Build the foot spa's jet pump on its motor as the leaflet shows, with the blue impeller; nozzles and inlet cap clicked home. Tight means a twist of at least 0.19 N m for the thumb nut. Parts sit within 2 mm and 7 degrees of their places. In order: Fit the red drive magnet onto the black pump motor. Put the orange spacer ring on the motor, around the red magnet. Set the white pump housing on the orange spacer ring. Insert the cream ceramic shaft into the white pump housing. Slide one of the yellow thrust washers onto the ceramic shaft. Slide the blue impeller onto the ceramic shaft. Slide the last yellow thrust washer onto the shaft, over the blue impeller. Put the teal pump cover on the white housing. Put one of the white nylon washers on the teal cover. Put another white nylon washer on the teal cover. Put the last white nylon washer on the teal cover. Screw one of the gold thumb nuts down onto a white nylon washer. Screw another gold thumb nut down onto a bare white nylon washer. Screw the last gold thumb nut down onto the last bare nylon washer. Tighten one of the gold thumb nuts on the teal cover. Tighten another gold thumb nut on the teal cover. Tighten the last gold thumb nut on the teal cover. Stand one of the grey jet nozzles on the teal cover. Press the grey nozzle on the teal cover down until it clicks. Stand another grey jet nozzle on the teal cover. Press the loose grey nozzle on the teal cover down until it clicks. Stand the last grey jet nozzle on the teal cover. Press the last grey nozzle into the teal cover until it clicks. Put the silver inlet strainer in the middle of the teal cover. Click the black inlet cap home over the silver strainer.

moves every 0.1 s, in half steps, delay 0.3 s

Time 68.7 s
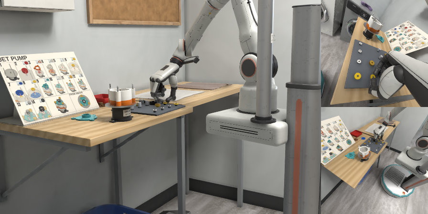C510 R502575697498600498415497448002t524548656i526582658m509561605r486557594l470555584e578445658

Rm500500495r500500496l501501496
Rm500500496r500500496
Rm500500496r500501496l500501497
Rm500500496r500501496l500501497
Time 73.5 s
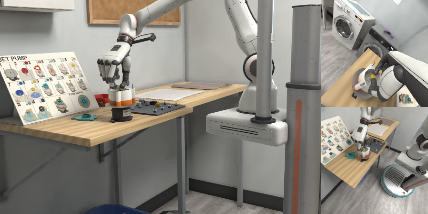C510 R458549627499600499452499412004t524548655i526582657m509564592r485560581l469559574e563447640

hold
Rt500503499i500498499
Rt500499500i500499500
Ri500501500
Rt500498500i500502500
Rt500497500i499505500m500500503r500499502l500499502
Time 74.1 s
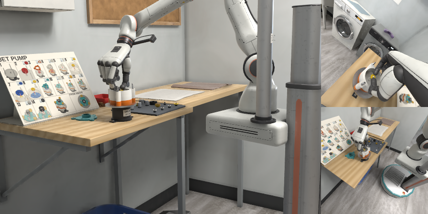C510 R458550627499600499452499412004t524548655i525582657m509564592r485560581l469559574e563447640

Rt500500499m500499507r500498506
Ri500502499m500500508r500499505l501497505
Rt500501500m500499507
Rr500500503l501498504
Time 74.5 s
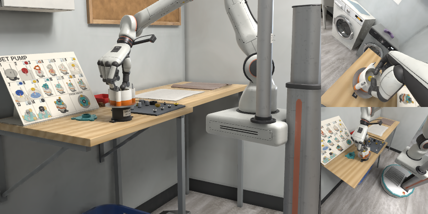C510 R458550627499600499452499412008t524545655i525586657m509563594r485559583l469558575e563447640

R504498502m499500503r500500503
Rm499500503r500500503l501500503
Rr500500503
R502490501r500500503l500500502
